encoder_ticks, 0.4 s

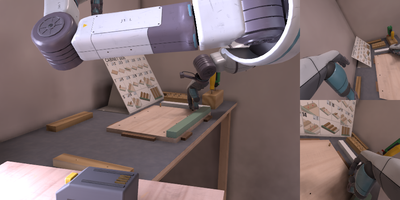R joints 102 47 -102 111 39 -82 106, 711 -207 873, 0 0 -100, 85 -52 0, 0, tips 20 45 132, 29 68 136, 9 56 79. L joints 96 47 -33 99 75 -99 11, 733 279 1312, 0 0 -100, -87 49 0, 119, tips 21 14 152, 30 -130 154, 6 -130 154. Torso joints 484. Base. Camera -450 855 1259, 80 -56 -21, -57 -82 0
3211,2587,887,3315,2494,1112,3250,0,20,45,132,29,68,136,9,56,79,3141,2582,1669,3180,2899,920,2170,119,21,14,152,30,-130,154,6,-130,154,484,0,0,2048

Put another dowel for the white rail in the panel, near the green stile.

3225,2590,886,3321,2506,1105,3246,7,22,36,133,27,77,136,9,55,83,3141,2581,1669,3179,2899,919,2170,119,21,13,152,30,-130,154,6,-130,154,484,0,0,2048
